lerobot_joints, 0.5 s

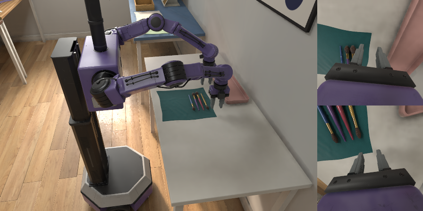R joints 111 9 43 61 111 78 -77, 620 -114 68, 0 0 -100, 100 -2 0, 38. L joints 115 0 26 58 -7 -73 -45, 628 112 68, 0 0 -100, 100 -2 0, 38. Torso joints 694. Base. Camera 193 -1050 893, 9 76 -64, 99 -13 -1
{"right_j1.pos": 111.0, "right_j2.pos": 9.1, "right_j3.pos": 42.5, "right_j4.pos": 61.5, "right_j5.pos": 110.8, "right_j6.pos": 78.2, "right_j7.pos": -77.0, "right_grip.pos": 40, "left_j1.pos": 115.2, "left_j2.pos": -0.2, "left_j3.pos": 26.4, "left_j4.pos": 58.3, "left_j5.pos": -6.8, "left_j6.pos": -73.0, "left_j7.pos": -45.2, "left_grip.pos": 40, "t1.pos": 694.1, "forward.pos": 0.0, "left.pos": 0.0, "turn_left.pos": 0.0}

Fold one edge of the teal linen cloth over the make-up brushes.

{"right_j1.pos": 106.3, "right_j2.pos": 8.1, "right_j3.pos": 42.5, "right_j4.pos": 59.8, "right_j5.pos": 110.1, "right_j6.pos": 74.6, "right_j7.pos": -75.1, "right_grip.pos": 40, "left_j1.pos": 111.9, "left_j2.pos": -0.3, "left_j3.pos": 25.1, "left_j4.pos": 59.2, "left_j5.pos": -9.2, "left_j6.pos": -67.8, "left_j7.pos": -46.9, "left_grip.pos": 40, "t1.pos": 694.0, "forward.pos": 0.1, "left.pos": 0.0, "turn_left.pos": 0.0}
